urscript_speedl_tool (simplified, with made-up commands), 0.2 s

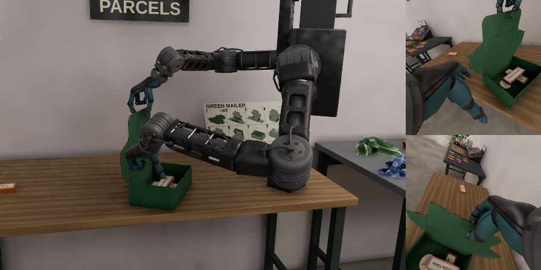R -219 291 1425, -1 100 -10, -98 1 22, 26, tips 15 26 125, 23 67 126, 6 67 125, -10 40 66. L -162 419 1157, 17 91 38, 87 4 -50, 72, tips 15 12 123, 15 -106 123, 6 -43 74, -10 -40 66. Base. Camera 597, 1 25 97, 100 -3 0

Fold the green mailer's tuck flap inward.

right: speedl(in_tool([0.000, 0.000, 0.000, 0.00, 0.00, 0.00]), a=5)
right: rq_move(216)
right: set_thumb([0.000, 0.015, 0.000])
right: set_index([0.000, -0.015, 0.000])
right: set_middle([0.000, -0.013, 0.000])
right: set_ring([0.000, 0.000, 0.000])
left: speedl(in_tool([0.000, 0.000, 0.000, 0.00, 0.00, 0.00]), a=5)
left: rq_move(65)
left: set_thumb([0.000, 0.000, 0.000])
left: set_index([0.000, 0.000, 0.000])
left: set_middle([0.000, 0.000, 0.000])
left: set_ring([0.000, 0.000, 0.000])
set_base([0.000, 0.000, 0.00])
